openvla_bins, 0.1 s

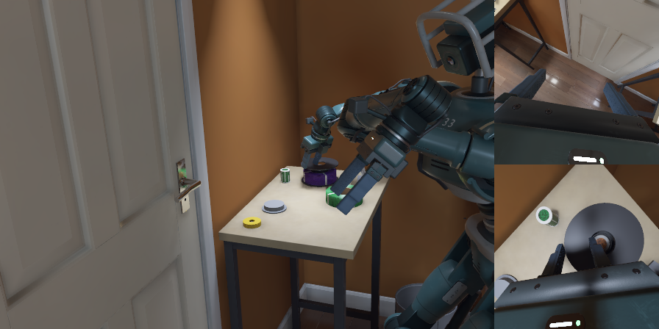R 233 -5 1955, -19 77 61, 80 -24 55, 46. L 160 53 893, -62 76 20, 7 -19 98, 110. Base. Camera 719, -6 -94 -32

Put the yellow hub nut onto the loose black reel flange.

128 129 128 128 128 128 84 128 128 128 128 128 128 255 128 128 128
